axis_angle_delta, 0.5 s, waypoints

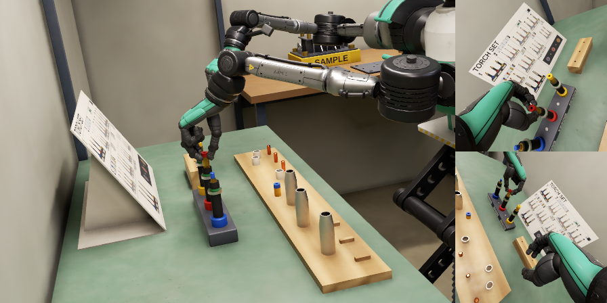R 530 -287 183, 0 0 -100, 85 52 0, 29, tips 15 25 124, 23 69 126, 6 69 125, -10 40 66, -21 39 59. L 648 4 142, 0 1 -100, -84 54 1, 7, tips 16 -36 123, 23 -60 125, 6 -57 125, -10 -41 57, -22 -42 51. Base. Camera 774 1106 519, -15 -93 -32, -97 20 -12

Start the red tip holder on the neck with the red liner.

right position: 0.0 -0.1 0.0; gripper: 2.9; thumb: 0.0 0.0 0.0; index: 0.0 0.0 0.0; middle: 0.0 0.0 0.0; ring: 0.0 0.0 0.0; little: 0.0 0.0 0.0
left position: 0.1 -0.1 -0.1; rotation: -0.01 0.01 -1.00 44.3; gripper: 0.0; thumb: -0.1 -0.3 -0.1; index: 0.0 0.3 0.0; middle: 0.0 0.2 -0.1; ring: -0.1 -0.1 -0.1; little: 0.0 0.0 0.0
base: 0.0 0.0 0.0
